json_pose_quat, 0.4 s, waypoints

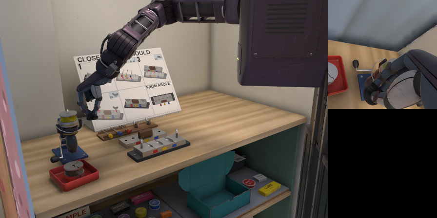R 510 -48 163, 0 -1 -100, 100 8 0, 5, tips 13 31 104, 19 49 106, 5 48 105, -9 35 48, -18 35 43. Base. Camera 127 683 422, 22 -93 -31, -97 -23 -3
{"arm": {"position": [0.510, -0.048, 0.163], "rotation": [0.002, 0.679, 0.734, -0.003], "gripper": 0.005, "thumb": [0.013, 0.031, 0.104], "index": [0.019, 0.049, 0.106], "middle": [0.005, 0.048, 0.105], "ring": [-0.009, 0.035, 0.048], "little": [-0.018, 0.035, 0.043]}, "base": [0.000, 0.000, 0.000]}

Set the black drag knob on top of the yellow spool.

{"arm": {"position": [0.585, -0.067, 0.200], "rotation": [0.001, 0.648, 0.761, -0.002], "gripper": 0.000, "thumb": [0.015, 0.049, 0.097], "index": [0.018, 0.040, 0.102], "middle": [0.004, 0.040, 0.101]}}
